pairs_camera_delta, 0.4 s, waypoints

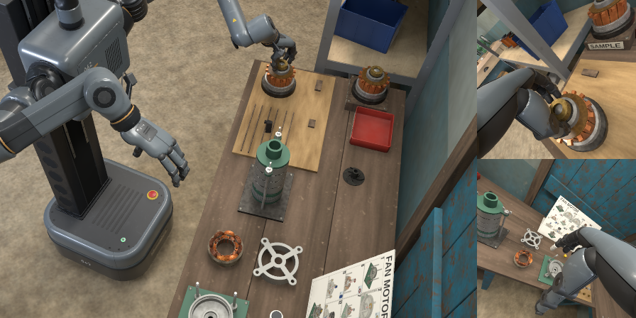R -177 7 1180, -5 60 80, 91 36 -20, 96, tips 17 -13 122, 29 106 123, 6 107 125, -18 107 121. L 147 -328 1783, -5 60 80, -72 53 -44, 48, tips 17 -14 124, 26 -79 125, 6 -79 124, -13 -40 66. Base. Camera 2143, 5 -60 -80

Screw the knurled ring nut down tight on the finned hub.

R: position x=+0 y=+0 z=+0 | L: position x=-1 y=+2 z=-1 rotation rx=+2.8 ry=-27.4 rz=-36.2 grip=-1 thumb thumb_x=+0 thumb_y=+1 thumb_z=+0 index index_x=+0 index_y=+0 index_z=+0 middle middle_x=+0 middle_y=+0 middle_z=+0 ring ring_x=+0 ring_y=+0 ring_z=+0 | base forward=+0 left=+0 turn_left=+0.0
